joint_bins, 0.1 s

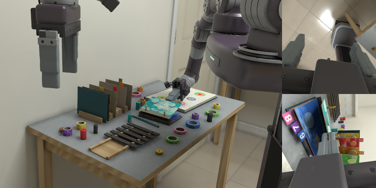R joints 80 99 21 38 -144 -91 -76, 233 -407 65, 46 84 -29, 15 25 96, 1. L joints 20 38 -7 102 0 47 -20, 466 338 361, 0 0 -100, 0 -100 0, 94. Torso joints 880. Base. Camera 284 873 515, 6 -95 -32, -99 -8 6

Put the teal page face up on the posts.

128 132 126 125 128 127 129 0 128 128 128 128 128 128 128 255 128 128 128 128
